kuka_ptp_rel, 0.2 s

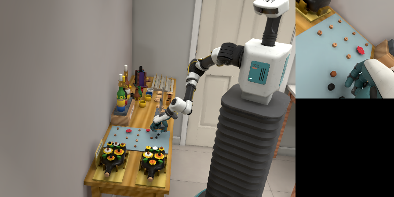R joints -49 45 111 -11 -58 102, 188 -479 30, 0 0 -100, 49 -87 0, 11, tips 18 28 106, 18 65 108, 6 44 75, -10 40 66, -21 39 60. Torso joints 426. Base. Camera 1440 233 977, -75 -48 -45, -55 83 4

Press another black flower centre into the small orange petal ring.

PTP_REL {A1 -0.33, A2 -1.01, A3 -2.08, A4 -1.06, A5 1.70, A6 1.62}
GRIP(11.4)
